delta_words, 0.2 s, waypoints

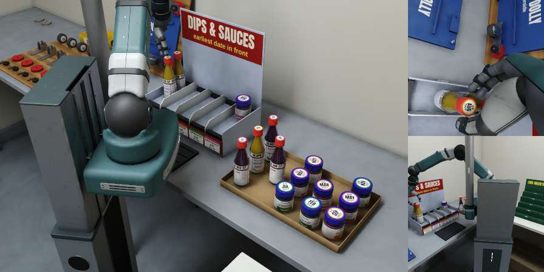R -163 698 1509, 19 92 -35, -22 39 89, 43, tips 15 18 124, 24 76 126, 6 76 125. Base. Camera 963, -2 58 81, 100 3 0

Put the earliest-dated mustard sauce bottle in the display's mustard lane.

R right 6 up 26 near 7 ccw 2 close 1t500500500i500500500m500500500
